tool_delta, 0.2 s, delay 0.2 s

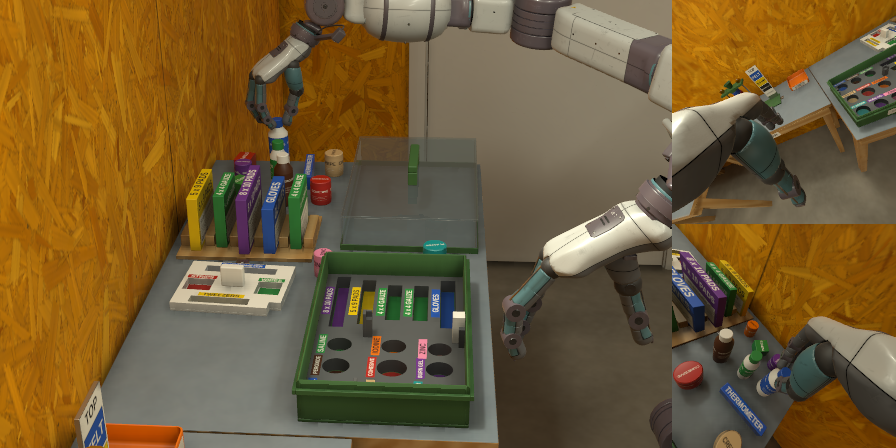R -139 779 2101, 1 100 0, -95 1 -30, 14, tips 22 40 153, 30 74 154, 6 76 154. L 256 640 1019, 0 100 0, 100 0 5, 119, tips 21 14 152, 30 -130 154, 6 -130 154. Base. Camera 913, -1 44 90, 100 2 0

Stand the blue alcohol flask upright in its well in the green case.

R503500447500500500486t501513496i499493498m500495498 L500500500 B500500500
